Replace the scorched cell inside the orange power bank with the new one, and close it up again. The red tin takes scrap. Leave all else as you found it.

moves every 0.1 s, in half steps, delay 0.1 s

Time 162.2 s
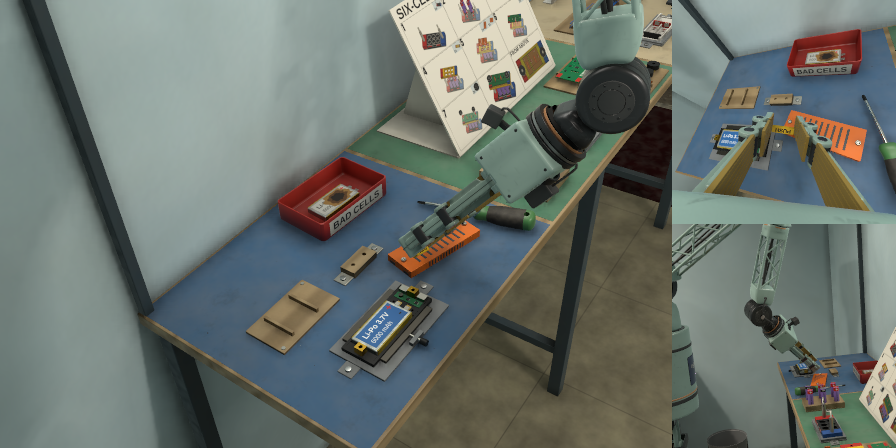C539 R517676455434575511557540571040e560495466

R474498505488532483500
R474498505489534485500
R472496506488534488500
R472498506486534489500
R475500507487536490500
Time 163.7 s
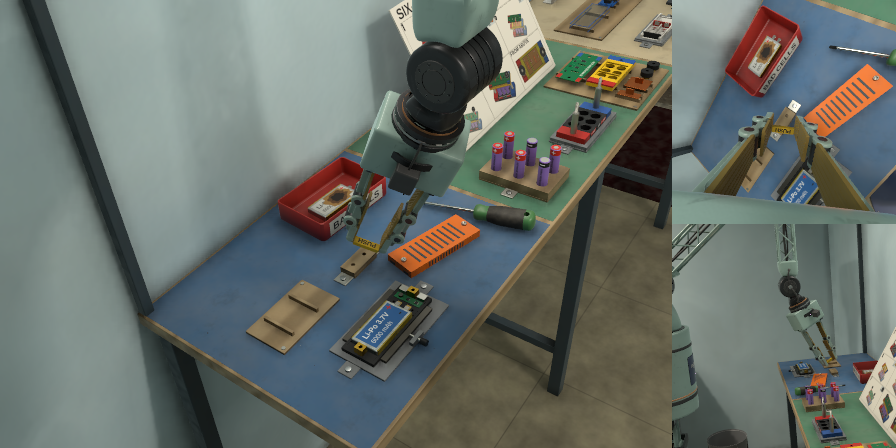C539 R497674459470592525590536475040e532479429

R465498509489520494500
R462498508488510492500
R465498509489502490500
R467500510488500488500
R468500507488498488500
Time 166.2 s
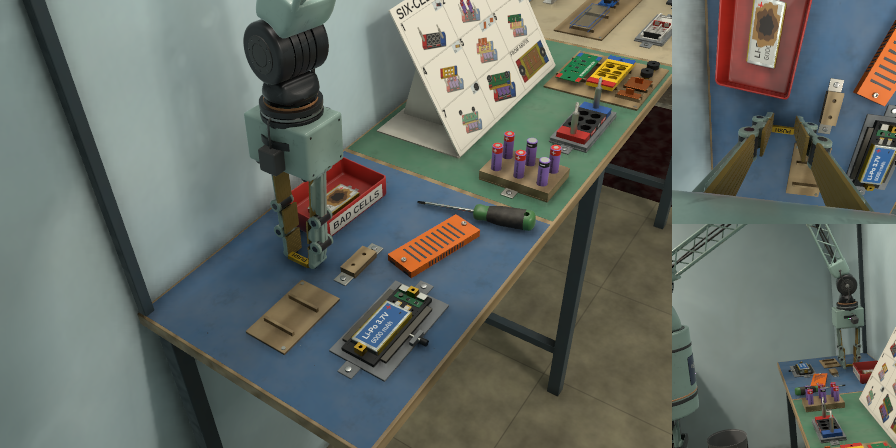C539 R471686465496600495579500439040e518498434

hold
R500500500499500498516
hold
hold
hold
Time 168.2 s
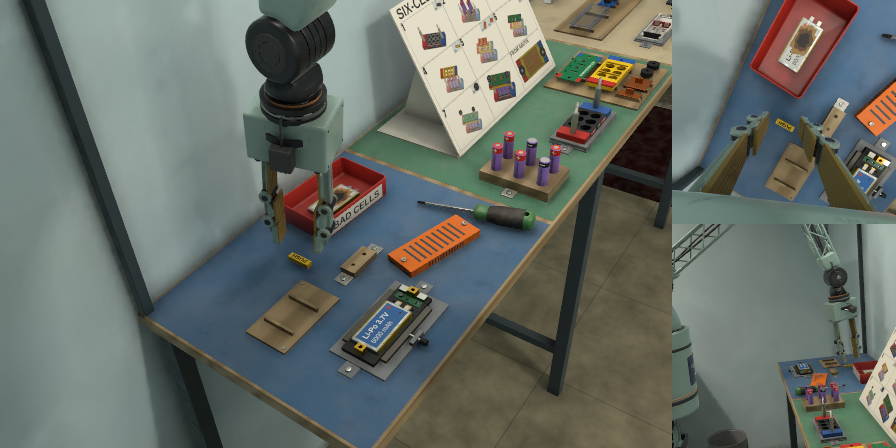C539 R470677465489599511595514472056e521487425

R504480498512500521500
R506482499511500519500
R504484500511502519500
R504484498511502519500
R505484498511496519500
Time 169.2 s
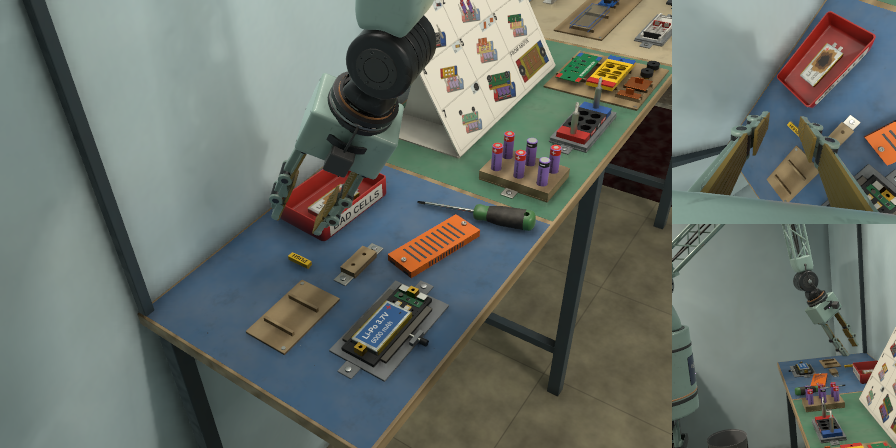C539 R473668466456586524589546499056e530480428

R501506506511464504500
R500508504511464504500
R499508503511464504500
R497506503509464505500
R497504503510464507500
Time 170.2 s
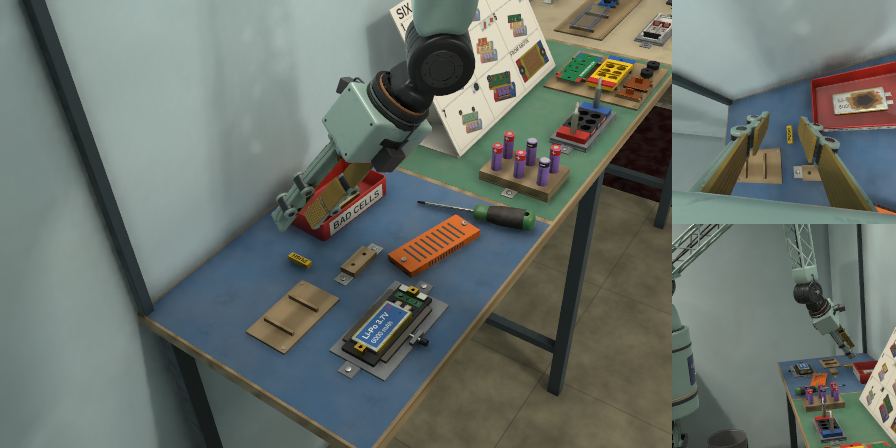C539 R472671467437578504562547563056e539489447

R498504501509464511500
R501506502509464511500
R498504501509464511500
R497504499509464511500
R500508500509466511500
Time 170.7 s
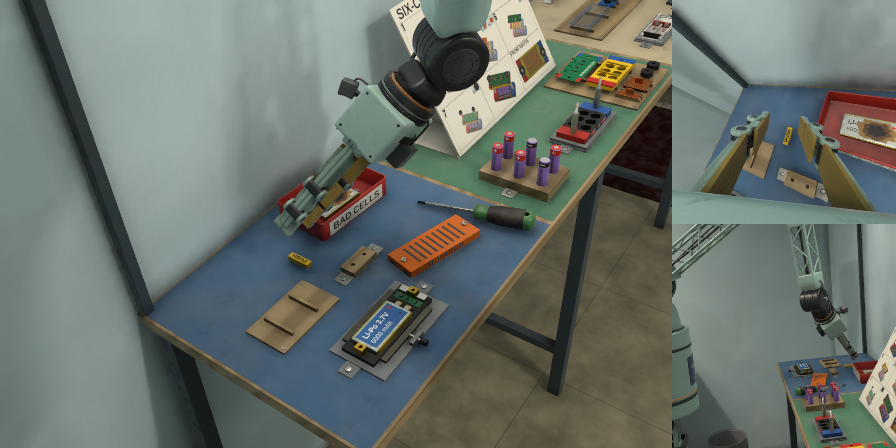C539 R471672467432572489533544584056e544495456

R500506500510466513500
R500504500512466512500
R500506500511466510500
R499504498510466513500
R499506498510466513500
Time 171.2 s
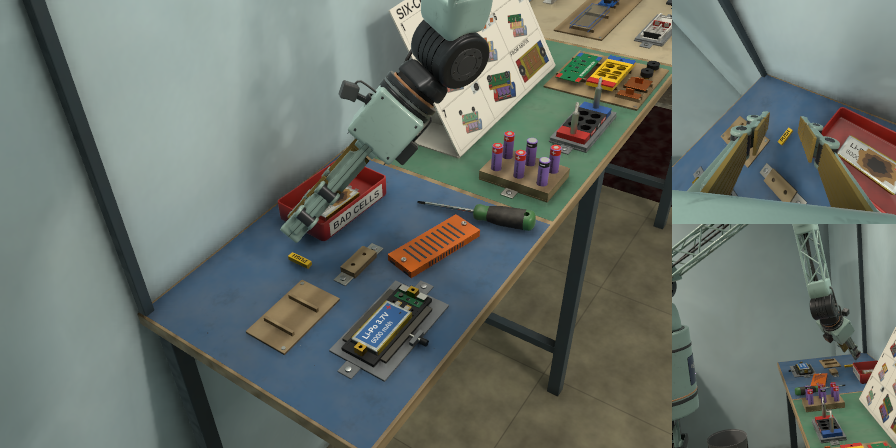C539 R471673467430567474499536593056e547502464

R500506500512466512500
R500504500512466512500
R499504498511466510500
R499506498511466510500
R499506498511466510500
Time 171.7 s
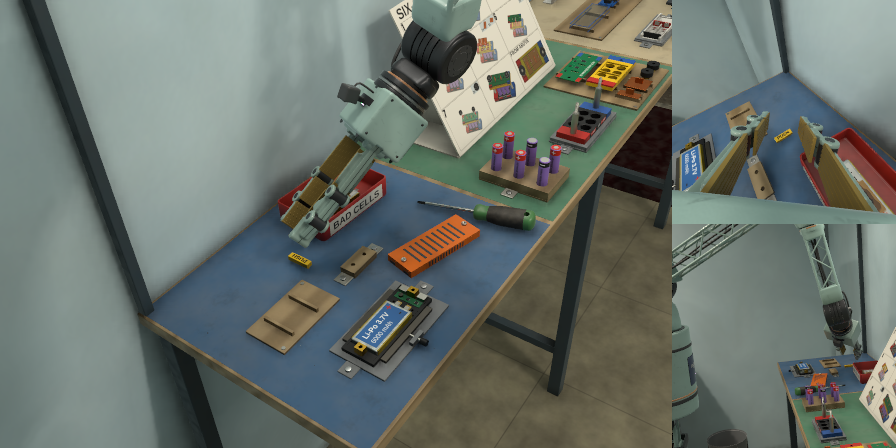C539 R471675467435564459466523591056e547509468

R499504498511466510500
R499506498513466510500
R499506498513466510500
R499506498511466510500
R499504498510466509500
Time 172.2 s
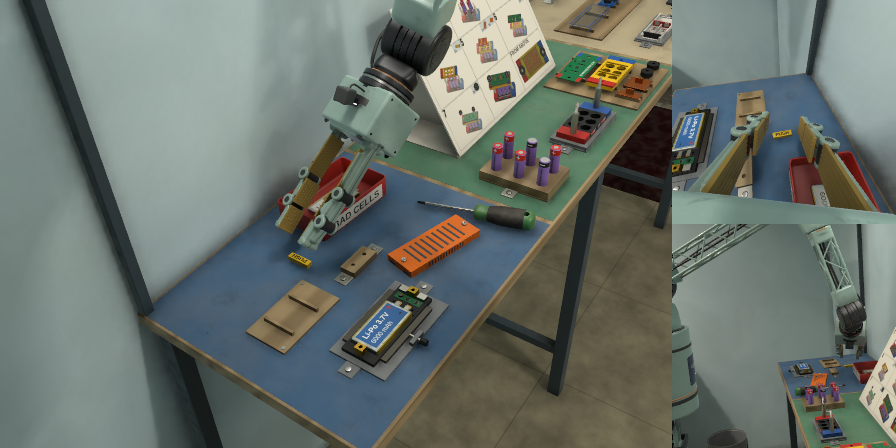C539 R471676466444563446436509577056e545515470

R501504497512466508500
R499504498512468508500
R500504500507480506500
R501502502503494501500
hold
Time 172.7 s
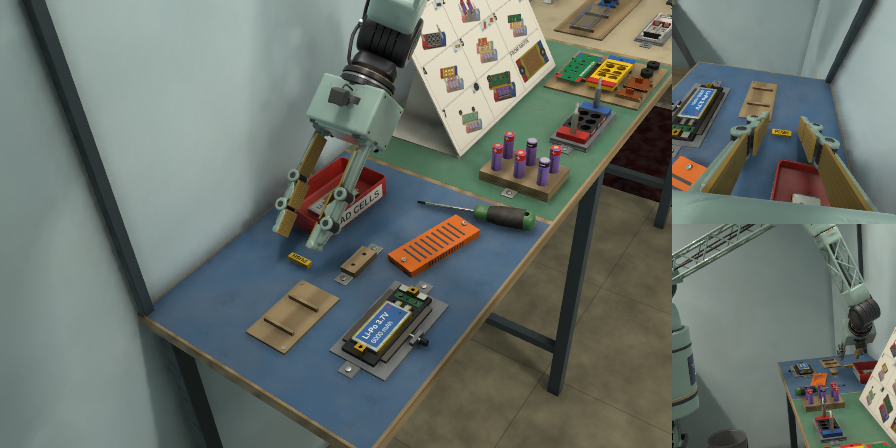C539 R472677466454565439420500561056e541518470

hold
R492516492500500500500
R490530487
R491540489
R498534495
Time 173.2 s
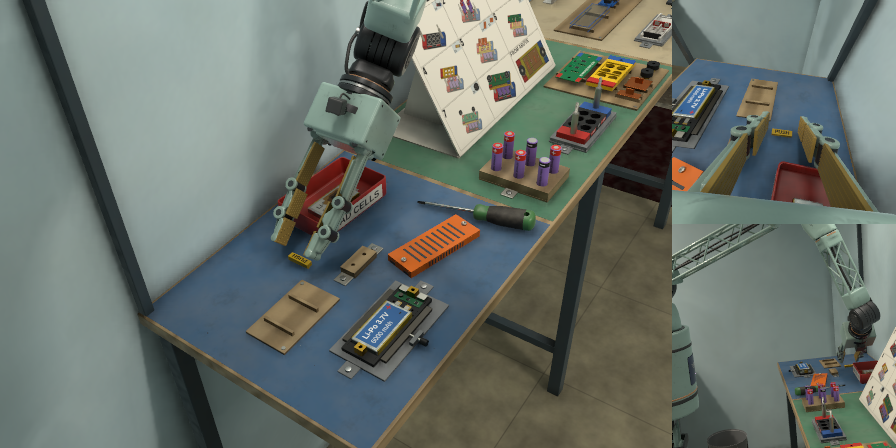C539 R470682464454565439420500560056e539522470

R499520498
hold
R500500500
R498500501500500500488
R500500500500500500500
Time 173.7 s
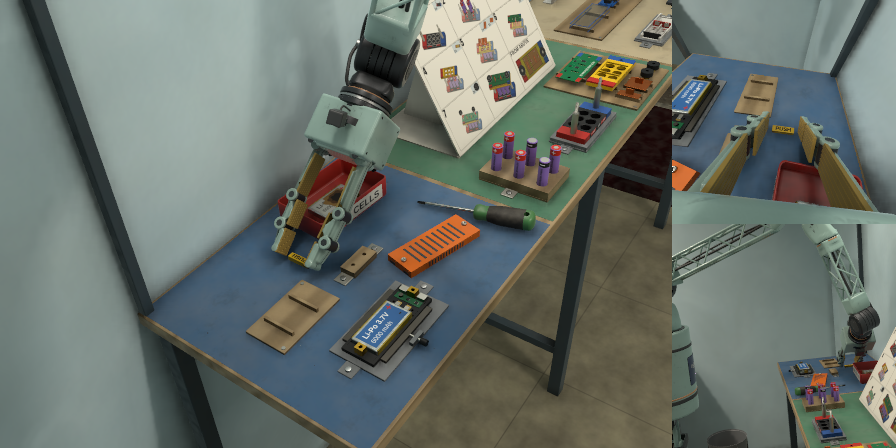C539 R470685464454565439420500561056e538524471

hold
hold
hold
R500500500500500500489
hold
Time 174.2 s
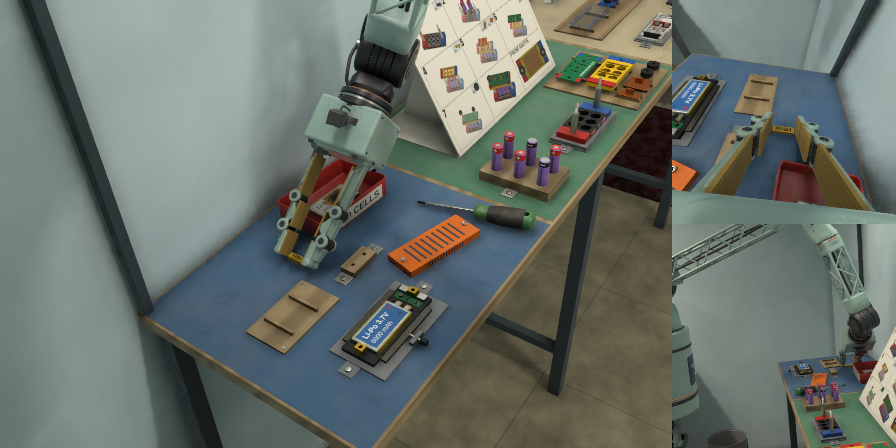C539 R470685464454565440421500561040e539524471

hold
hold
hold
R500500500500500500490
hold
hold
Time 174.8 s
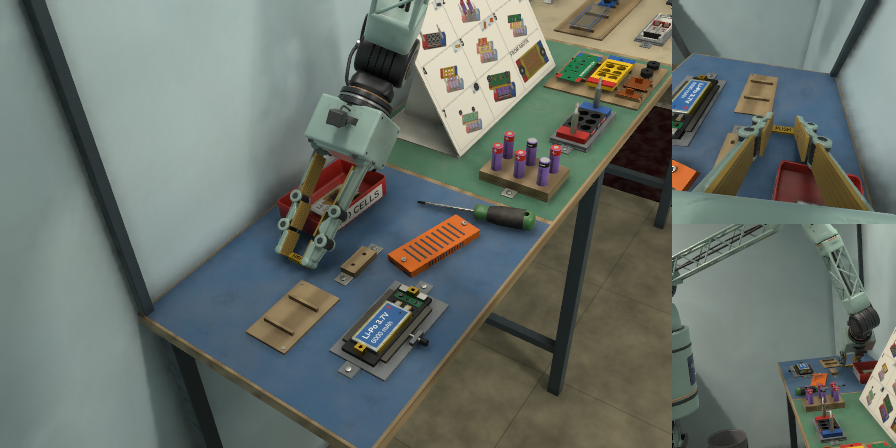C539 R470685464454565440421500561039e539524471

R500488500
R500474500
R500468500
R500472500
R500484500
R500494500
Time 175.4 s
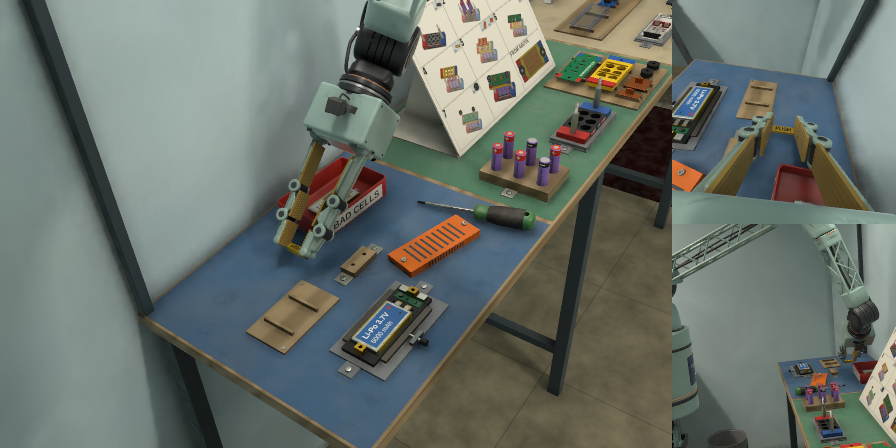C539 R470679464454565440421500561039e540519469

hold
hold
R511490491
R528478479
R552474464
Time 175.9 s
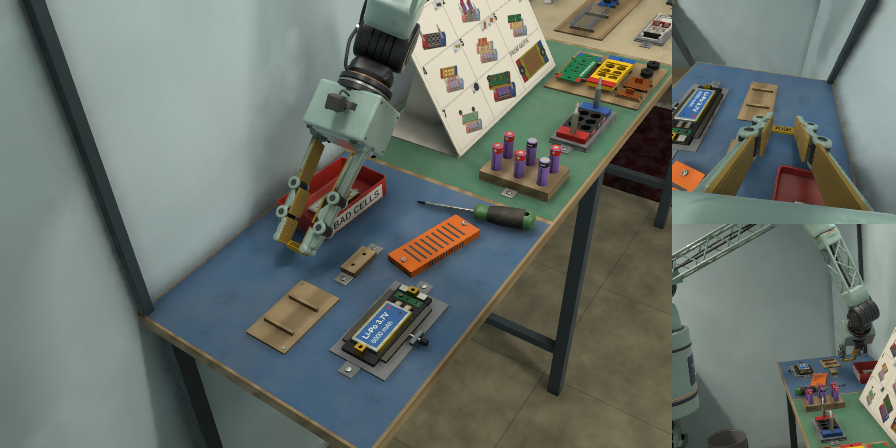C539 R471677463454565439421500561039e541516469

R568480450
R578488444
R582490442
R581492440
R579496441
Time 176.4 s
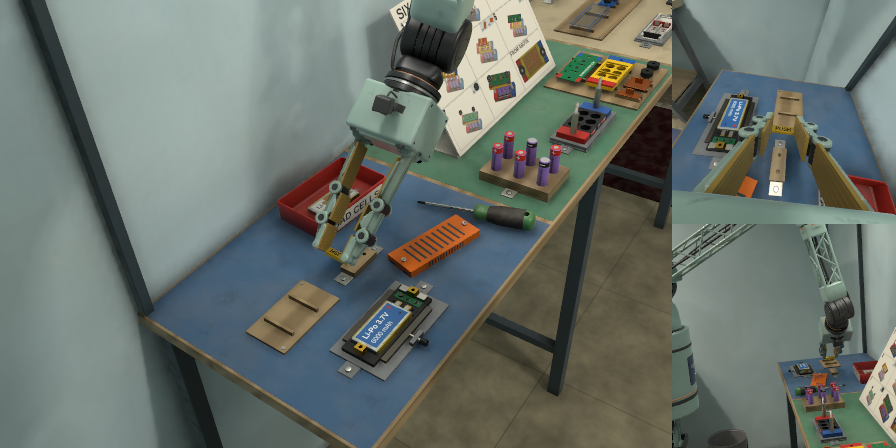C539 R491673449452565441422498562039e551504468

R579506441
R574514445
R553528461
R530534478
R509526491
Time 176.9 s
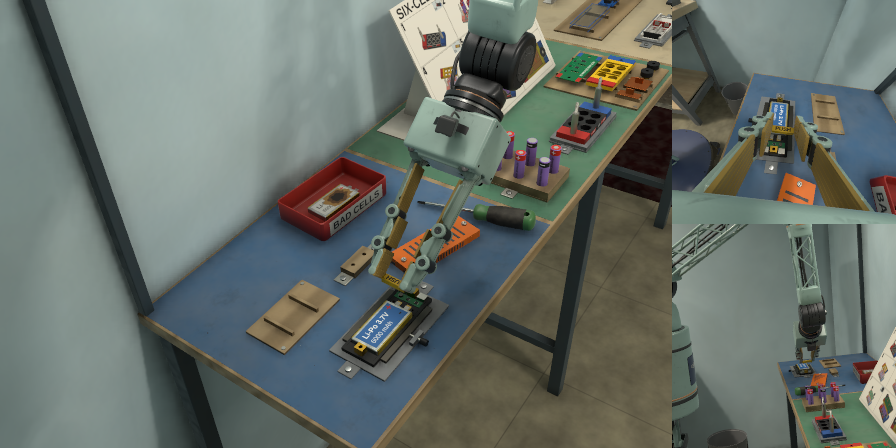C539 R509676436452565441421499562039e557506472

hold
hold
hold
R500510500
R500520500502500499500
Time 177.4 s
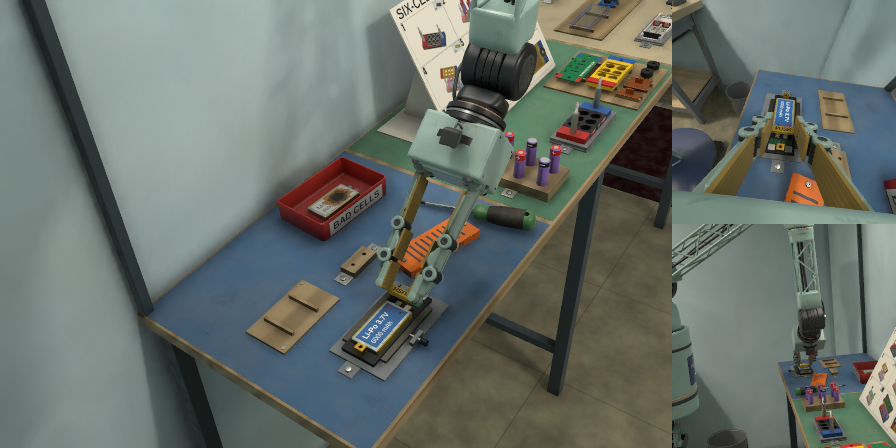C539 R509678435454565440420500561039e556507472

R500524500
R500518500
hold
hold
hold
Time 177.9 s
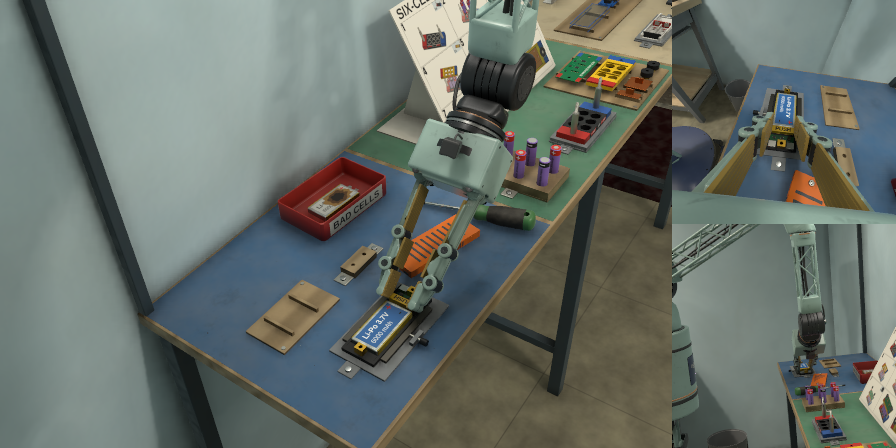C539 R509682435454565440420500561039e555510473

R497514497
R496522495
R496524495
R496518495
R497504499
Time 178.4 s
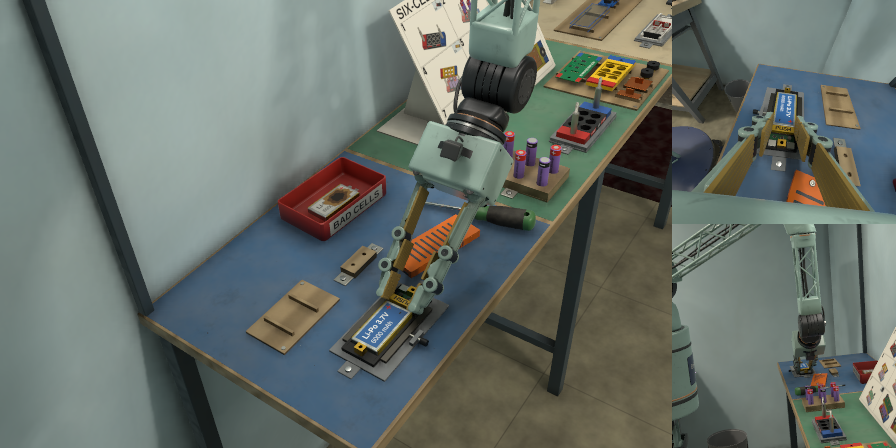C539 R509683435454564439420500561040e555512474

R499494503
R501492502
hold
R499492503
hold
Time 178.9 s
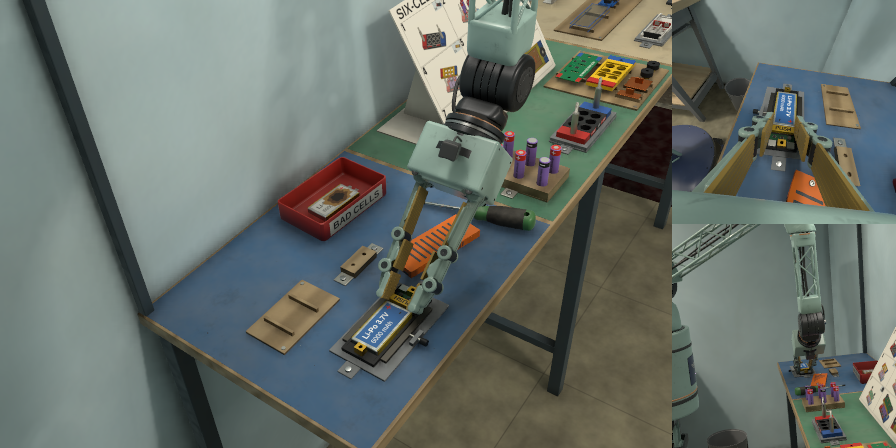C539 R509683435455566440420500561039e554510473

R501492502498500501516
hold
hold
R501496502
hold
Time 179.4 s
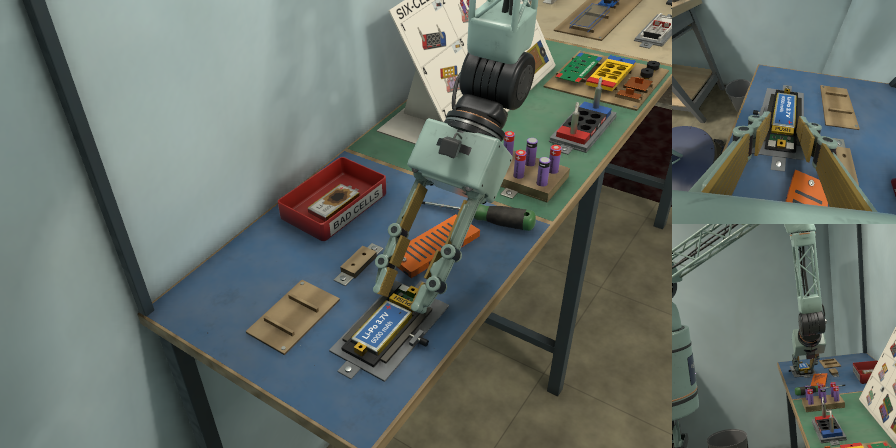C539 R509682435454565440420500561056e555510473

hold
R500500500
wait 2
R500480500
R502460505500502500514
R515454528502510499500
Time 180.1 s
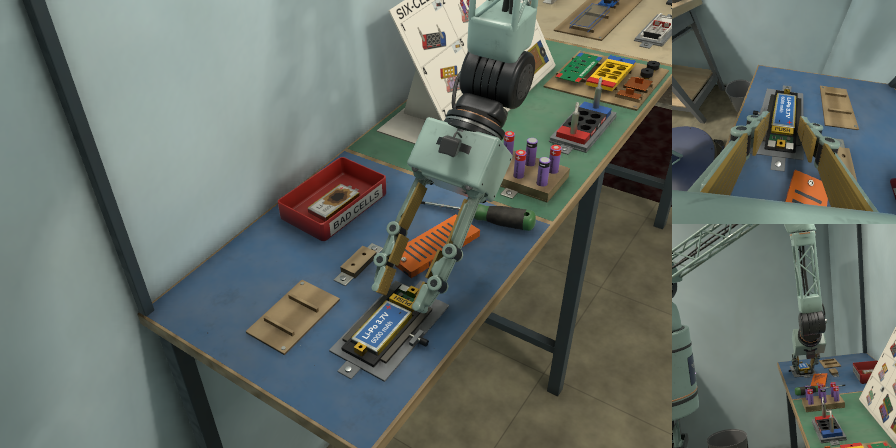C539 R509680436454565440420500561056e556506472

R530462557502516499500
R540482581502520499500
R545504592502522499500
R546520595499520498500
R546520594501518497500
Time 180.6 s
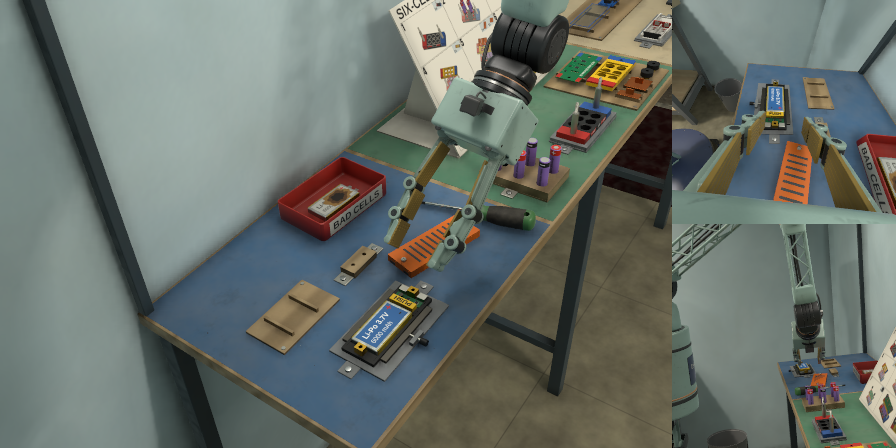C539 R518674454446567449432500573070e574503477

R537516578502516499500
R526512559504512498500
R515508533
hold
R500502500502502499500
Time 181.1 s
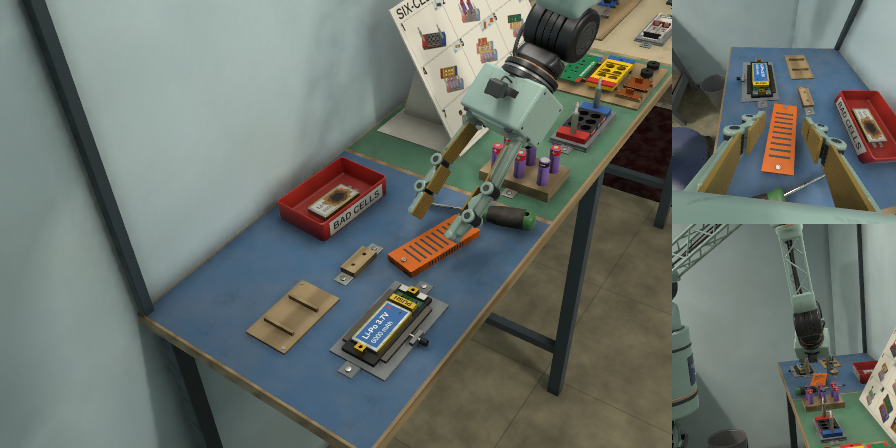C539 R526677470442567455439500579070e583505482

R499500498
hold
R497502499
R493516494
R490530491
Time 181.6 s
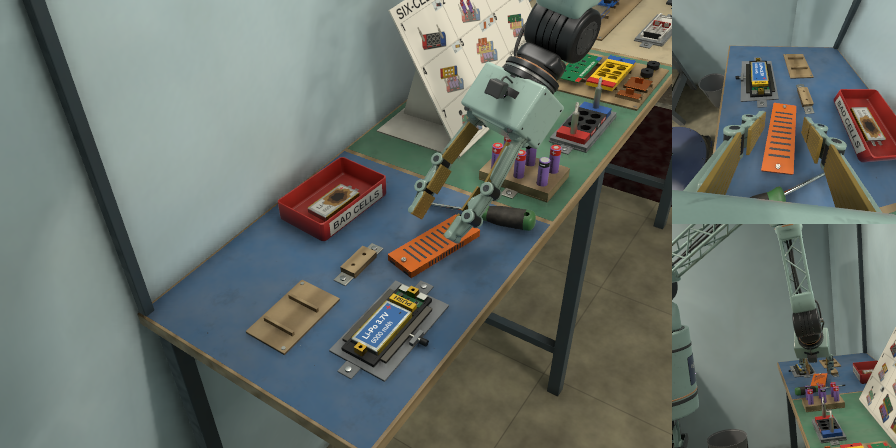C539 R526678470441568456440500580070e582506482

R490538493
R495534498
R497520499
hold
hold
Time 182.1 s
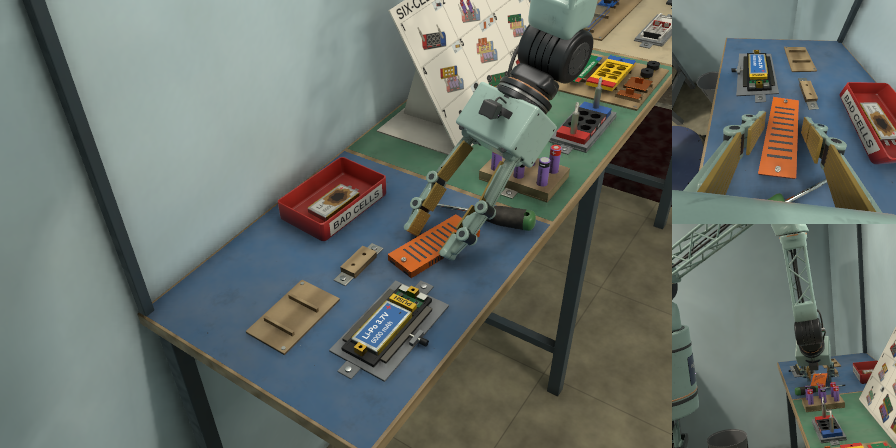C539 R524686468441568455439500580070e580512485

R502500499500500500481
hold
R500500500
hold
hold
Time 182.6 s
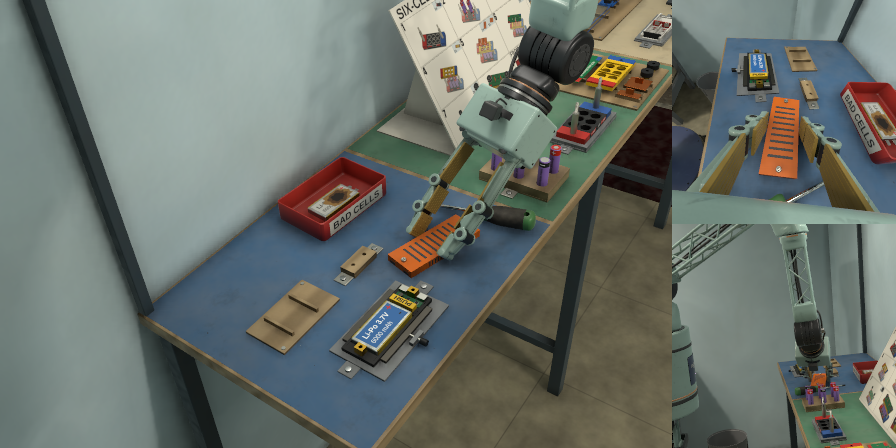C539 R524686468441568455440500580055e580512485

hold
R500500500500500500493
R500500500500500500504
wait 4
R500486500
R500472500
